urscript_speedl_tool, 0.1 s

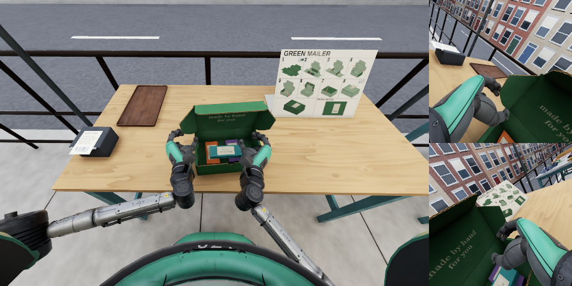R 122 426 335, -30 32 90, 93 -13 35, 36, tips 15 21 124, 24 72 125, 6 72 125, -10 40 66, -21 39 59. L -92 425 345, 38 32 87, 89 13 -44, 40, tips 15 -23 124, 22 -78 123, 6 -78 125, -10 -42 64, -22 -40 56. Base. Head 0 49. Camera 553, 0 80 60, 100 0 0

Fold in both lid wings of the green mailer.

speedl(in_tool([0.002, 0.027, -0.136, 0.25, 0.03, -0.08]), a=5) # right
rq_move(159) # right
set_thumb([0.000, 0.000, 0.000]) # right
set_index([0.000, 0.000, 0.000]) # right
set_middle([0.000, 0.000, 0.000]) # right
set_ring([0.000, 0.000, 0.000]) # right
set_little([0.000, 0.000, 0.000]) # right
speedl(in_tool([-0.003, 0.007, -0.042, -0.03, -0.08, -0.03]), a=5) # left
rq_move(155) # left
set_thumb([0.000, 0.000, 0.000]) # left
set_index([-0.006, 0.012, 0.007]) # left
set_middle([0.010, 0.013, 0.001]) # left
set_ring([0.000, 0.000, 0.000]) # left
set_little([0.000, 0.000, 0.000]) # left
set_base([0.000, 0.000, 0.00])
set_head([0.00, 0.00])
